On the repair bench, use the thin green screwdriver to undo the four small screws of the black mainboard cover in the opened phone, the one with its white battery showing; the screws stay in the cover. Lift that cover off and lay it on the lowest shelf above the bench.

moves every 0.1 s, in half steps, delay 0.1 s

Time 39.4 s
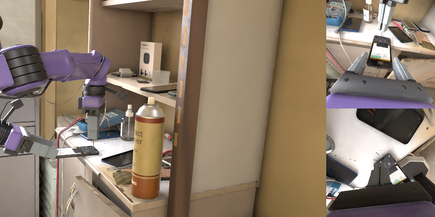C511 R456576507500600500517500401007e433520426 L430583492581541541545500411072e370492516

R502508498500338500500e510526497
R502506498500346500500e510530497
R502500498500386500500
R502492500500440500500
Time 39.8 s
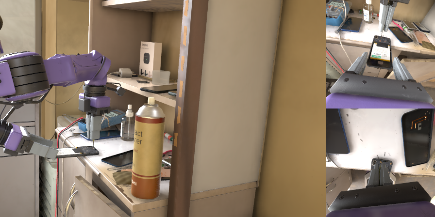C511 R456576507500600500584500446007e435523425 L430583492581541541545500411072e370492516

R500492500500520500500
R500492500500586500500
R498494500500634500500
R498498500500656500500e492476504
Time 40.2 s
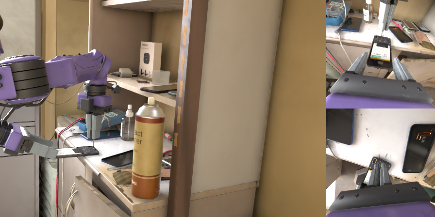C511 R456575507500600500580500439007e434521425 L430583492581541541545500411072e370492516

R500498500500664500500
R500500502500668500500
R500500502500668500500e488480507
R500498502500668500500
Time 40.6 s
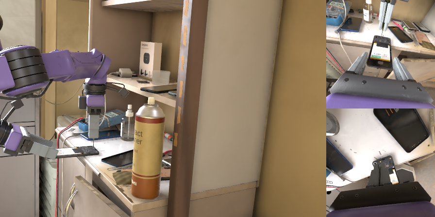C511 R456575507500600500505500400007e432517426 L430583492581541541545500411072e370492516

R500500500500668500500
R502498500502670500500e492480502
R502500500502670500500
R502500500502668500500
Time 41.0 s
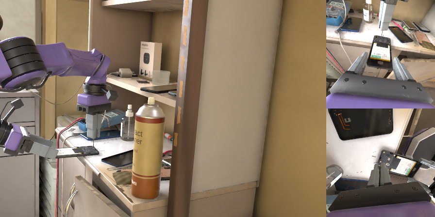C511 R456575507500600500425501434007e431514427 L430583492581541541545500411072e370492516

R500500500500668502500
R500498500500668502500
R502498500500670502500
R502498500500670500500e482484507
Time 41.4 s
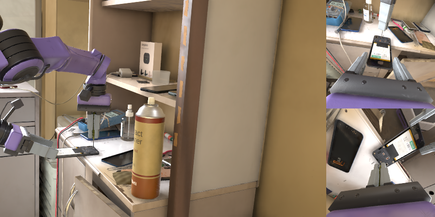C511 R456575507500600500401500517007e428511428 L430583492581541541545500411072e370492516

R502500500500668500500
R500500498500668500500
R500500498500668500500
R500498498502670500500
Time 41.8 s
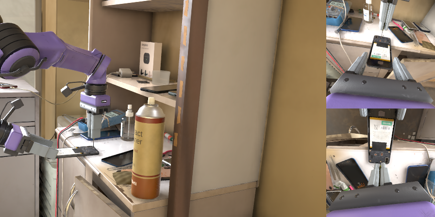C511 R456575507500600500452500588007e425508430 L430583492581541541545500411072e370492516

R500500498502668500500e482484509
R500502498502660500500
R500504498500618500500
R500502500500570500500
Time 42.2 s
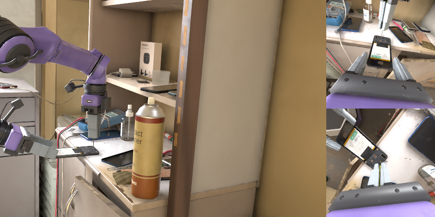C511 R456575507500600500536500593007e422506431 L430583492581541541545500411072e370492516

hold
hold
R500500500500504500500
hold
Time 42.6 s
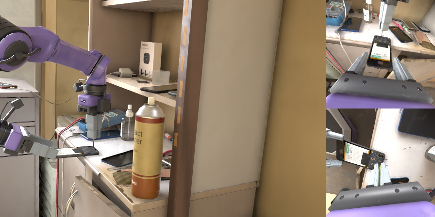C511 R456575507500600500555500584007e422506431 L430583492581541541545500411072e370492516

hold
R500502498
R500504498
R500508500
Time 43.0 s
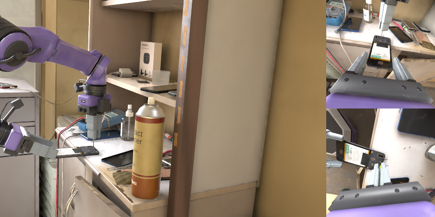C511 R456576507500600500556500583007e422506431 L430583492581541541545500411072e370492516

R500510500
R500510500
hold
hold
hold
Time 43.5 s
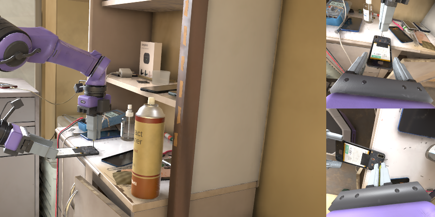C511 R456576507500600500556499583007e422506431 L430583492581541541545500411072e370492516

R500510500500450500500
R500510500498400500500
R500510500498358500500
R500510502498340500500e525522487
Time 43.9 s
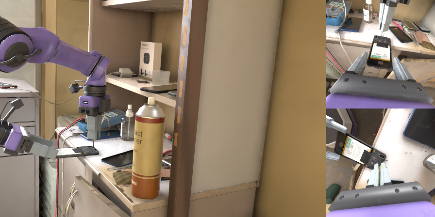C511 R456576507501600500521499598007e423507431 L430583492581541541545500411072e370492516

R500510500498332500500
R500510500500330500500
R500510500498330500500
R500510500498330500500
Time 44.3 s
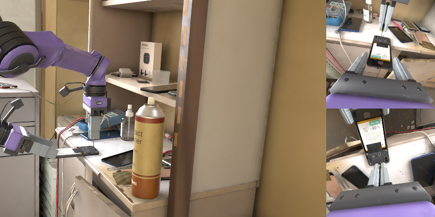C511 R456576507501600501437500578007e427509429 L430583492581541541545500411072e370492516

R498510500498330500500
R498510500498328500500e522528491
R498510500498330500500
R498510498498330500500
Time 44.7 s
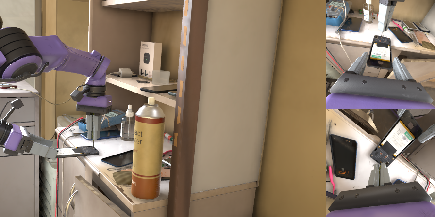C511 R456576507501600501400501500007e429512427 L430583492581541541545500411072e370492516

R500510498498330500500
R500510498498330500500
R500510498498328500500e516528493
R500510498498328500500e516530493
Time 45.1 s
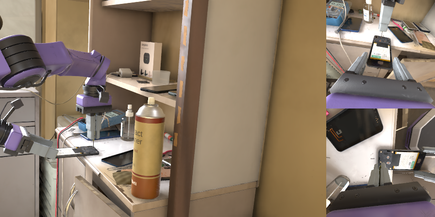C511 R456576507500600501438501422007e431515427 L430583492581541541545500411072e370492516

R500510498498328500500e516534493
R500510498498330500500
R502508498498330500500
R502508498498330500500
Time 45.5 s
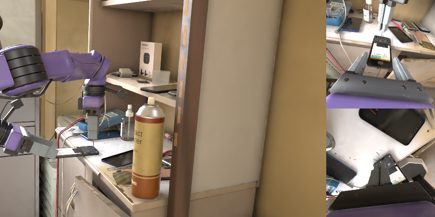C511 R456576507501600500523500403007e433520426 L430583492581541541545500411072e370492516

R502508498498330502500
R502506498500338502500e510528495
R502498498500380502500
R502492498500436500500
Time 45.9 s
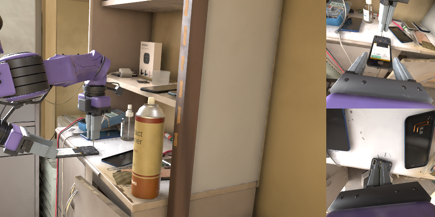C511 R456576507500600500588500452007e434523425 L430583492581541541545500411072e370492516

R500492500500518500500
R500492500500586500500
R498496500500634500500e494480502
R500496502500656500500
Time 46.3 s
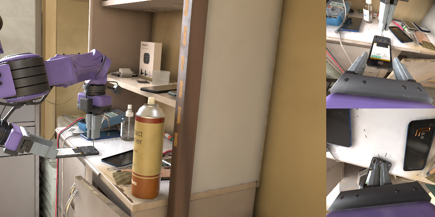C511 R456575507500600500573500432007e434521425 L430583492581541541545500411072e370492516

R500498500500664500500
R500498502500666500500e490480503
R500500500500668500500
R500500502500668500500
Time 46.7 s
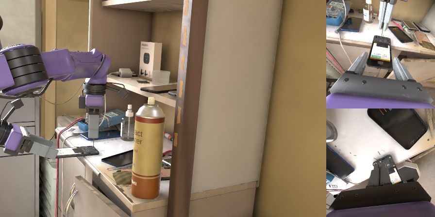C511 R456575507500600500494500400007e433518426 L430583492581541541545500411072e370492516

R500500502500670500500
R500498502500670500500
R502498500502670500500e490478503
R502498500502668500500
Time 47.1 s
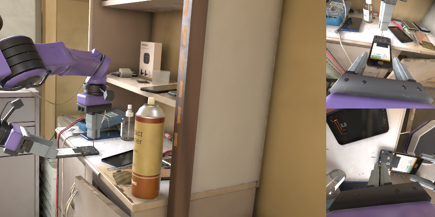C511 R456575507500600500418500443007e430514427 L430583492581541541545500411072e370492516

R502500500502668500500
R502500500500668500500
R500500500500668502500
R500500498500668502500e484484507
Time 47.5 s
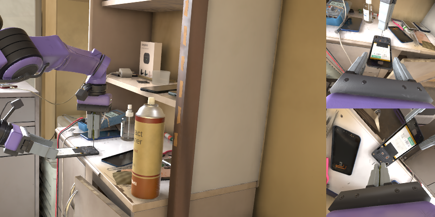C511 R456575507500600500404500528007e428511428 L430583492581541541545500411072e370492516

R502498498502670500500
R502500498500670500500
R500500498500670500500
R500500498500668500500
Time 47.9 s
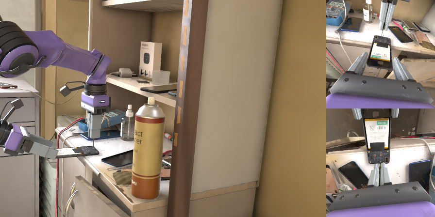C511 R456575507500600500462500593007e425508430 L430583492581541541545500411072e370492516

R500500498500668500500e482488509
R502502498502660500500
R500502500502618500500
R500502500500570500500
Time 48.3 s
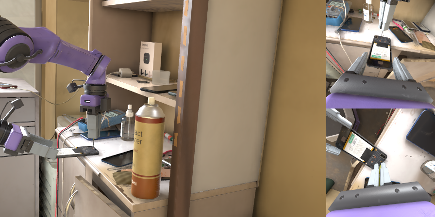C511 R456575507500600500544500590007e422506431 L430583492581541541545500411072e370492516

R500500500
hold
hold
hold
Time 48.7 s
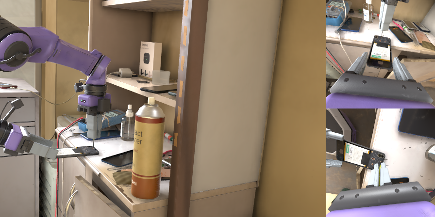C511 R456575507500600500555500583007e422506431 L430583492581541541545500411072e370492516

R500500500
R500502500
R500506500
R500510500
R500510500
hold
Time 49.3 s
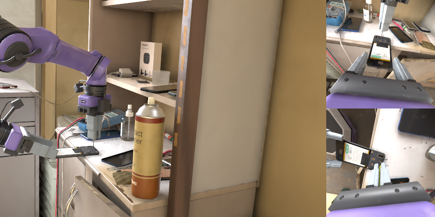C511 R456576507500600500555500583007e422507431 L430583492581541541545500411072e370492516

hold
hold
R500500500
R500494500
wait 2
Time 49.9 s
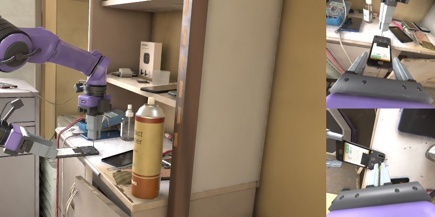C511 R456576507500600500555500583007e422507431 L430583492581541541545500411072e370492516

R498496500
hold
hold
R500500500
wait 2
R500502500
R500504500
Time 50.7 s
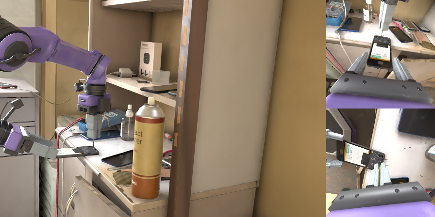C511 R456575507500600500555500583007e421506431 L430583492581541541545500411072e370492516

R500508500
R500512500
hold
hold
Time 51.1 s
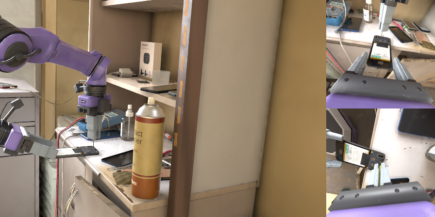C511 R456576507500600500555500583007e422507432 L430583492581541541545500411072e370492516

hold
R500508500500454500500
R500508500500406500500
R500508500500368500500
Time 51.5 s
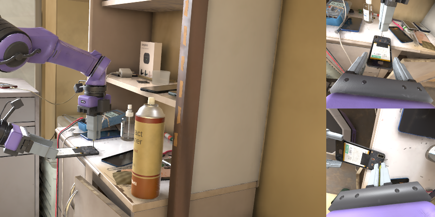C511 R456576507501600500547500588007e422507431 L430583492581541541545500411072e370492516

R500508500500350500500e523514489
R500508500498344500500e525520489
R500508500498340500500
R500508500498340500500
